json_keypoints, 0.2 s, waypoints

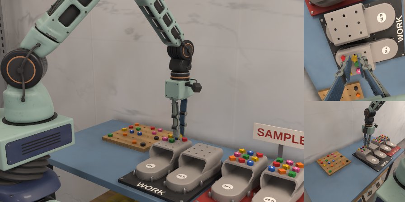R 455 -225 136, -1 0 -100, -100 0 1, 19. Base. Camera -497 -849 536, 76 60 -25, 61 -79 -1
{"arm": {"points": [456.4, -225.1, 256.0, 475.0, -225.3, 135.8, 435.5, -225.4, 136.2]}, "base": [0.0, 0.0, 0.000]}

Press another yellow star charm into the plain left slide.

{"arm": {"points": [456.4, -224.1, 247.0, 470.4, -224.3, 126.9, 440.2, -224.4, 127.1]}, "base": [0.1, 0.0, 0.000]}
